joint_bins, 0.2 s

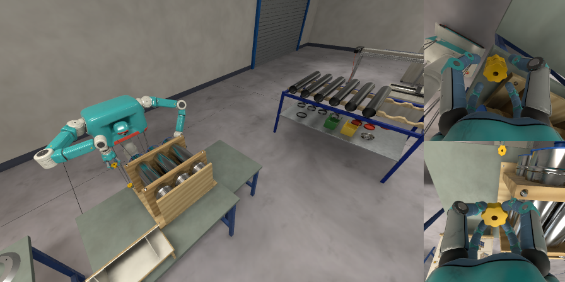R joints 75 59 -63 121 92 -93 28, 379 -200 567, 0 0 -100, 66 75 0, 38, tips 0 -25 122, 26 0 122, 0 26 122, -26 0 122. L joints 34 71 -95 104 -133 39 138, 241 416 202, 0 -1 -100, 26 97 -1, 66, tips 0 40 123, 39 0 123, 0 -40 123, -40 0 123. Torso joints 579. Base. Camera 1501 -249 1464, -58 51 -64, 68 73 -4

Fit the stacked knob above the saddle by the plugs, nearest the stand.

128 128 128 128 128 128 128 48 128 128 128 128 128 128 128 128 128 128 128 128 126 124 128 122 128 126 127 133 128 128 128 128 128 128 128 128 128 128 128 128 128 128 128 128
